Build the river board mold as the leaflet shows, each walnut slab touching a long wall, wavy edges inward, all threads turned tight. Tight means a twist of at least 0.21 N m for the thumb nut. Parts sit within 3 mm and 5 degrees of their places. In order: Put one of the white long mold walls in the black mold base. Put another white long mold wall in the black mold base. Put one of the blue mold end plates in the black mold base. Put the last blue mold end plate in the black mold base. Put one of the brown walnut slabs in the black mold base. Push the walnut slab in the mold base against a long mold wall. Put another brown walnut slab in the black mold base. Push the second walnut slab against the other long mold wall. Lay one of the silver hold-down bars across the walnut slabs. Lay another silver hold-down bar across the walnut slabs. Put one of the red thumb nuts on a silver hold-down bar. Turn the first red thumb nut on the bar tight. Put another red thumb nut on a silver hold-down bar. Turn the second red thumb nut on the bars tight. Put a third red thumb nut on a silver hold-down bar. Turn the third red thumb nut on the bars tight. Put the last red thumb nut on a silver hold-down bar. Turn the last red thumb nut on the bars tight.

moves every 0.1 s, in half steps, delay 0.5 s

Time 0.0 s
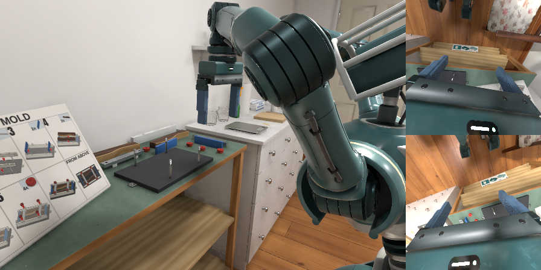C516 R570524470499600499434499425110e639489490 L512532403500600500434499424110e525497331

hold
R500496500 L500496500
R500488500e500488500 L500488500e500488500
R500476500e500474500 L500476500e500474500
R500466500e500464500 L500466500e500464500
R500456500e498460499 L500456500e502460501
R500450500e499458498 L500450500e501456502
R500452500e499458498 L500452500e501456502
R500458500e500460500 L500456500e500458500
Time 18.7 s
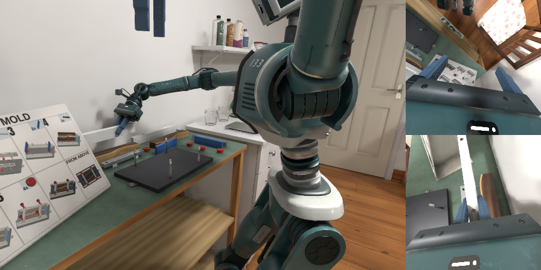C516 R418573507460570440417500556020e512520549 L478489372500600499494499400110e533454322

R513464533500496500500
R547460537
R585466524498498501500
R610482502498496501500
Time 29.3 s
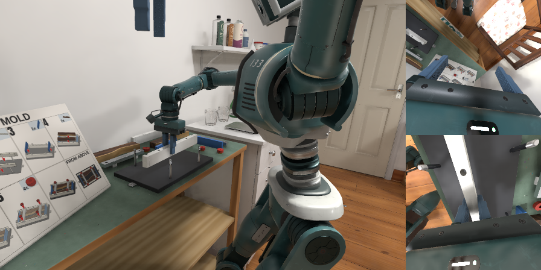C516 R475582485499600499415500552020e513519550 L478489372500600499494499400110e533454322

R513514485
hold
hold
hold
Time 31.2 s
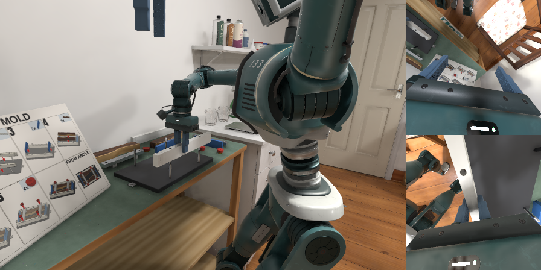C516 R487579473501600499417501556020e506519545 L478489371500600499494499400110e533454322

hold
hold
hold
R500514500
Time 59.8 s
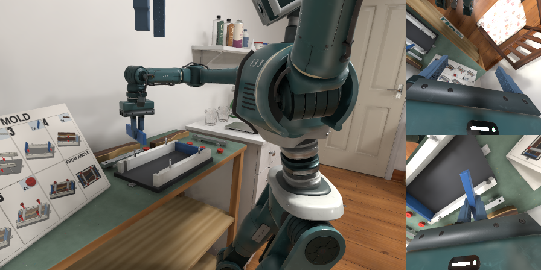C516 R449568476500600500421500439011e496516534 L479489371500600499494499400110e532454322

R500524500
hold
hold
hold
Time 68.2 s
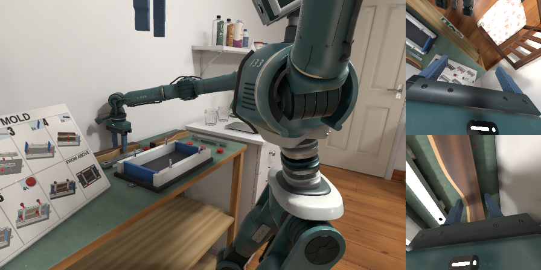C516 R417599527500600500420500560050e490529520 L478489371500600499494499400110e532454322

R500500500500500500460
R500500500500500500460
R500500500500500500460
hold
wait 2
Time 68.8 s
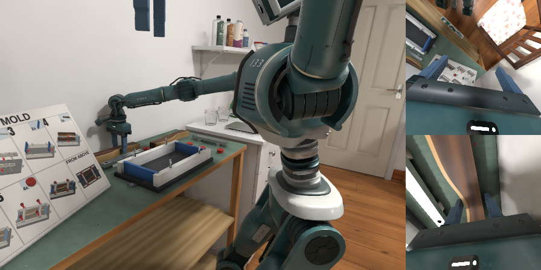C516 R417600527500600500420500560050e490529520 L478489371500600499494499400110e532454322

R500500500500500500460
R500500500500500500463
hold
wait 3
R500482500
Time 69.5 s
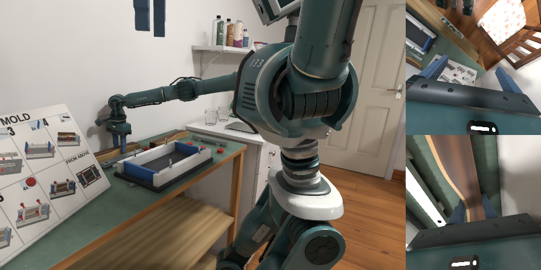C516 R417600527500600500420500560036e490529520 L478489371500600499494499400110e532454322

R502458499
R514428494
R532414485
R556428475
R576452465498498499500
R590462459
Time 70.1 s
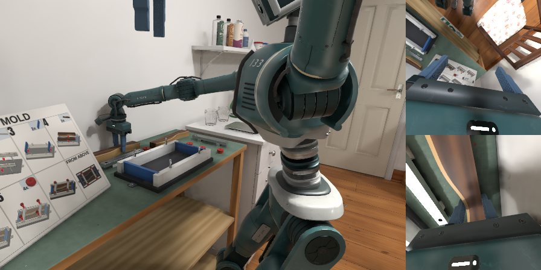C516 R417598527500600501420500560036e490529521 L478489371500600499494499400110e532454322

R602460454
R610460450496498499500
R613462451
R617466459e563482540
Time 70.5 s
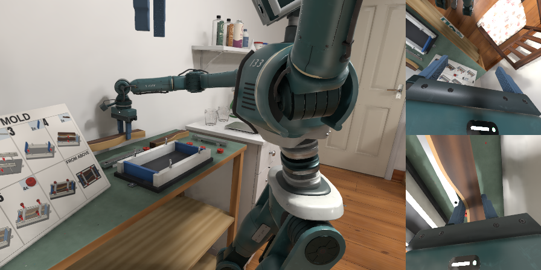C516 R428581522500600501419499559036e501521539 L478489371500600499494499400110e532454322

R620476470499498498500e571482541
R606502482498496499500
R571544495
R537568501499498498500
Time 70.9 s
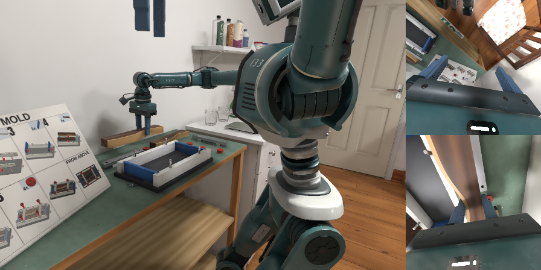C516 R452573512499600501419499558036e515519551 L478489371500600499494499400110e532454322

R515560500
R502538499
R501516498498500501500
hold
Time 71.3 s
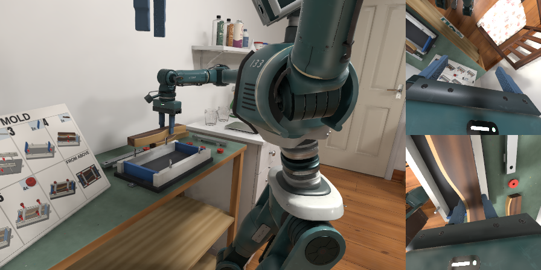C516 R472572508499600501418499557036e526517557 L479489371500600499494499400110e532454322

hold
hold
hold
hold
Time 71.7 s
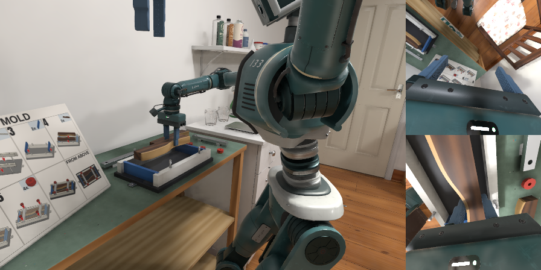C516 R475584509501600501417500556036e529520558 L478489371500600499494499400110e532454322

hold
R494498492502500501500
R488498484504500499500
R491502487505500497500
R498506493506500495500
R499506498
R497504497
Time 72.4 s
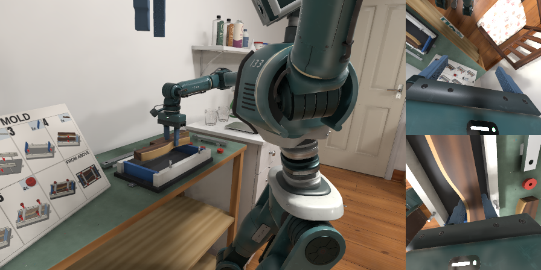C516 R475584509500600500417500556036e530520558 L478489371500600499494499400110e532454322

R497502497
R497502497
R499506498497500503500
R501510498494500505500
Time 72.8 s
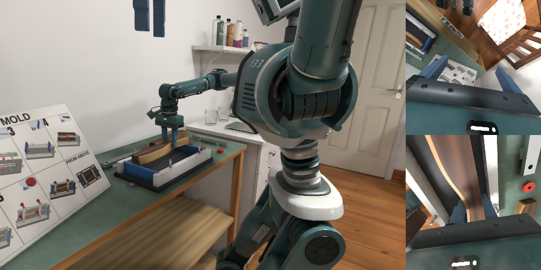C516 R473585506503600505417500556036e524521556 L478489371500600499494499400110e532454322

R502508501494500505500
R501506502495500503500
hold
hold
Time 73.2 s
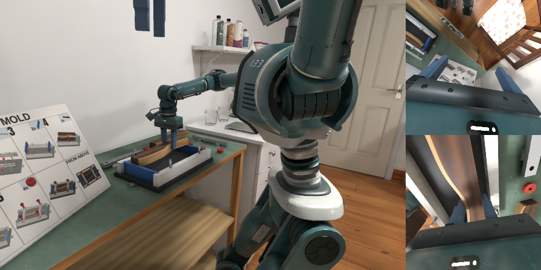C516 R473586506503600505417500556036e523522555 L478489371500600499494499400110e532454322

hold
R501510498
R501522498
R500530500
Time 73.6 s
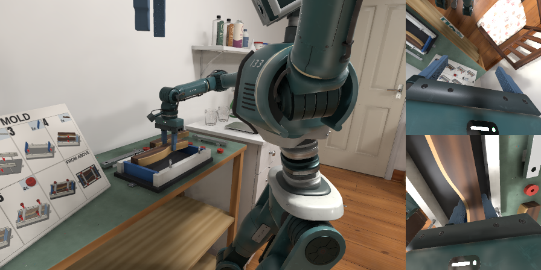C516 R473588506500600501417499556036e526522556 L478489371500600499494499400110e532454322

R500532500
R502526499
R500518500
hold
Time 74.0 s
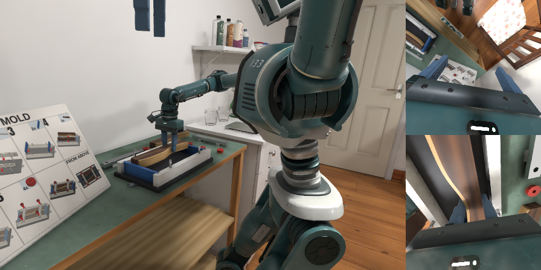C516 R473590506500600501417500556036e526523556 L478489371500600499494499400110e532454322

R500506500
hold
hold
R500500500
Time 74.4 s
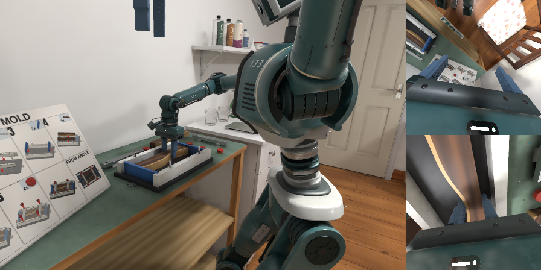C516 R473596506500600501417499556036e525525556 L478489371500600499494499400110e532454322

hold
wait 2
R500498500
hold
hold
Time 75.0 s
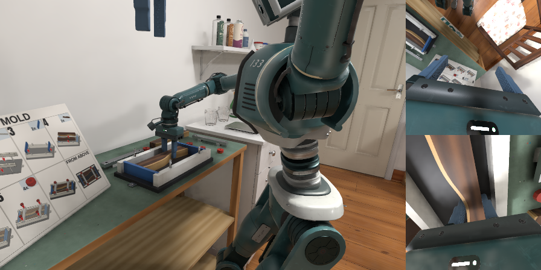C516 R473596506500600501417499556036e525525556 L478489371500600499494499400110e532454322

hold
R500500500500500500510
R500500500500500500507
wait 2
R500498500
R500488500
